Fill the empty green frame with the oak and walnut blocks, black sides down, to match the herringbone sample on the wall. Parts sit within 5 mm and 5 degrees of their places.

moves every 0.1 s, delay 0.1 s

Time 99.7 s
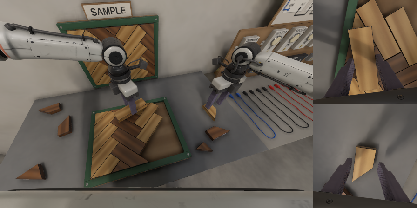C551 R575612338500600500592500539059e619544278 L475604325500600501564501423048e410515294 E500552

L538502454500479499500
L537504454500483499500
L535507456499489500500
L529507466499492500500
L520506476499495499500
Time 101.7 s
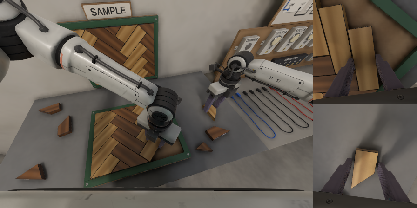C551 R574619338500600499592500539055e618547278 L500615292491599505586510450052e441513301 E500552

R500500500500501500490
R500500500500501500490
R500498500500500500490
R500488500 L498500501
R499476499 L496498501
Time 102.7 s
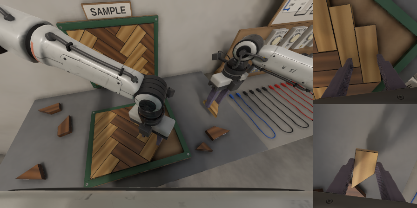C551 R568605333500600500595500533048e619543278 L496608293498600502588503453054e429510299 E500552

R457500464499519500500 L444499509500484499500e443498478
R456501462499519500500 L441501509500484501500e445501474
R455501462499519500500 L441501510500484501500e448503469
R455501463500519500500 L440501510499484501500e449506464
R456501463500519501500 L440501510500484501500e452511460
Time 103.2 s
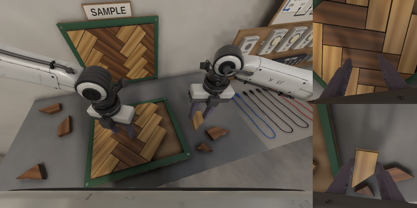C551 R545604314500600500600500497048e613545284 L466607298501600500598499480059e398510286 E500552

R457502464499522501500 L440501510500484501500e455520457
R459502466499524500500 L440501510500484501500e461523456
R459505466499520500500 L440501510500484501500e467526456
R459507466500514500500 L440501510500483502500
R467507472500509500500e465502514 L441501510500481502500
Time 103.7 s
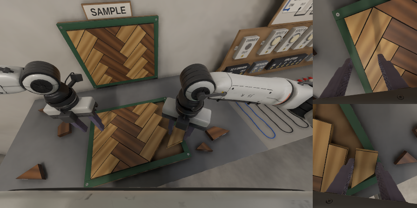C551 R519607292500600500590500457048e590552296 L430608304501600500599499514059e371523256 E500552

R477506481500506501500e477493510 L444502510500479501500
R489503491499504501500e490493505 L444505510500483501500
R497501497 L445508510500489501500
L456509507500492501500
L469507505500494501500
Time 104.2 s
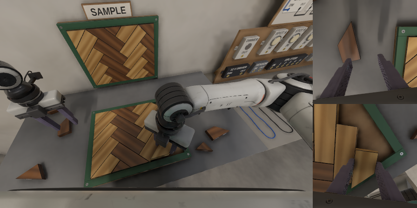C551 R510608285500600500586500450048e584549299 L402610309501600500591499541059e366528244 E500552

L484503503
L495501501
hold
hold
R500503501
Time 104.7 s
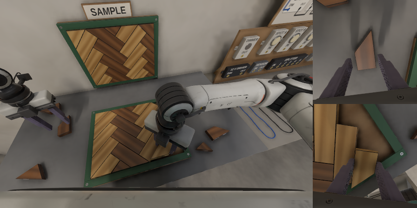C551 R510608285500600499586500450048e584549299 L394612310500600500589500546059e366529241 E500552

R500506501
R500508500
R500509500501500501500
R499510499502500503500
R498509498503500505500
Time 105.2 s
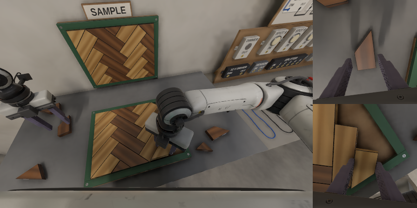C551 R510612285499600500586501450048e584551298 L394612310500600500589500546059e366529242 E500552

R499507498503500505500
R499505498502500505510
R500502499501500503506
R500500500
hold
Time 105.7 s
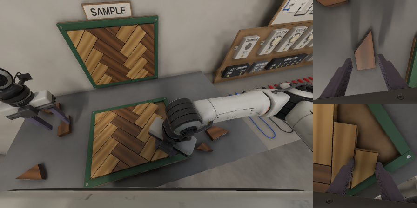C551 R510615284491600504586510450058e589554296 L394612310500600500589500546059e366529242 E500552

hold
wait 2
R498500501
R497498502
R500488502499500497500
R504479501497498494490
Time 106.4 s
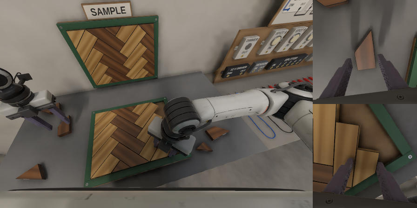C551 R509613285493600504586508450054e587553297 L394612310500600500589500546059e366529242 E500552

R510481500497490494500
R517488500498481495500
R523495502499470498500
R527499503499461499500
R529501503500457500500
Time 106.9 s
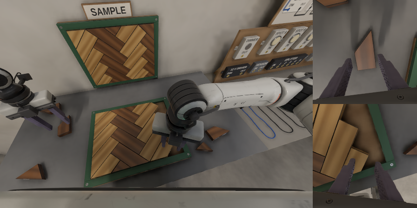C551 R518607286499600500599500484045e590547297 L394612310500600500589500546059e366529242 E500552

R529501503500457500500
R526501503500457500500
R523502503500456500500
R526503503500456500500e525492483
R532504504500456500500e530492477
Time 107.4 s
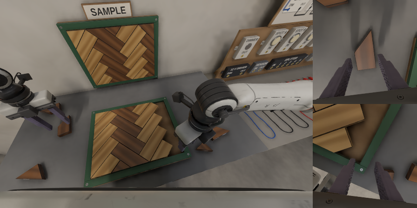C551 R532608287500600500579501562045e606544289 L394612310500600500589500546059e366529242 E500552

R538506504500456500500e533494470
R539508504500458500500e532495467
R531508504500467500500e525497472
R520506502500477499500e516499482
R510503501500488499500e507498492
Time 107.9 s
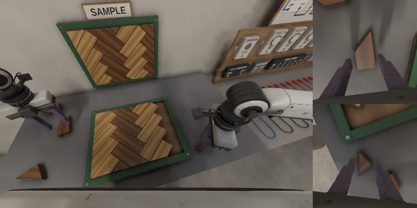C551 R551612289500600500515500599045e624541272 L394612310500600500589500546059e366529242 E500552

hold
hold
hold
R501505500500500500500
R501511500
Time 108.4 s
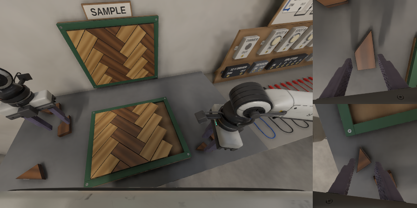C551 R552612289500600500512500599044e625541272 L394612310500600500589500546059e366529242 E500552

R501513500
R500512500
R500510500
R500507500500500500460
R500503500500500500460
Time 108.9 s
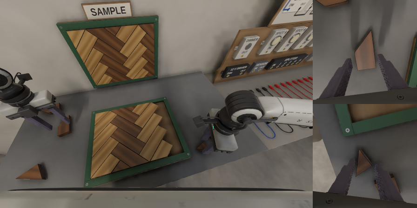C551 R553618289500600500512500599044e625544271 L394612310500600500589500546059e366529242 E500552

R500501500500500500460
R500500500
R500500500500500500460
hold
R500498500
R500488500
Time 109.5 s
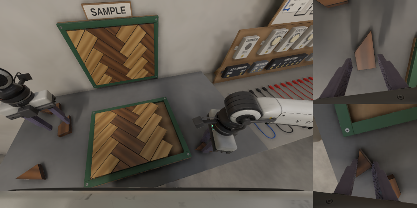C551 R553619289500600500512500599033e625544271 L394612310500600500589500546059e366529242 E500552

R499477500
R494470499500499500500
R485469498500496500500
R468480495500489500500
R454493492499482499500e458498544
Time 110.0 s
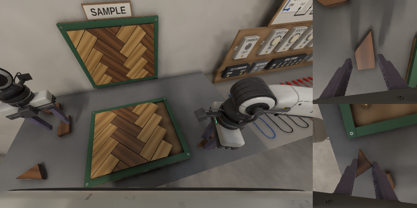C551 R549607289500600500509500600033e623539274 L394612310500600500589500546059e366529242 E500552

R448503491499480499500
R449507492500483501500
R460508493500487502500
R473507495500491501500
R486504498
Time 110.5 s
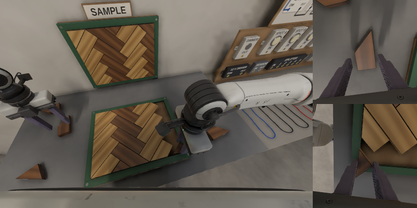C551 R523608284501600499476501597033e595542296 L394612310500600500589500546059e366529242 E500552

hold
R500500500500500501500
hold
R500501500
R500504500
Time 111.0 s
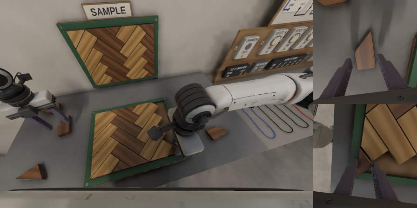C551 R521608284500600500474500597033e594542296 L394612310500600500589500546059e366529242 E500552

R500506500500499500500
R500507500
R500506501
R499504501
R499503502 L500501501
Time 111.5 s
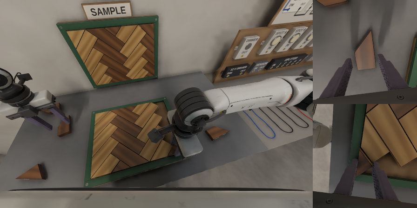C551 R521611284500600500473500596033e594544296 L394612310500600500589500546059e366529242 E500552

R499505501501500500500 L500505501
R500506500502500501500 L500510500
R500506499504500501500 L500513500
R500505499505500501500 L500513500
R499503499505500502500 L500510500
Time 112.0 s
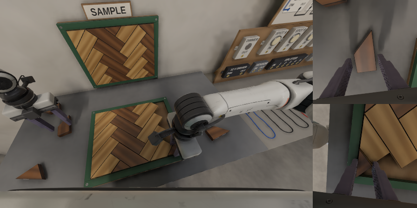C551 R520614284499600503474497596033e595545296 L394616310500600500589500546059e366530243 E500552

R500502499505500502500 L500506501
R500501499 L500503500
R500501499
hold
hold
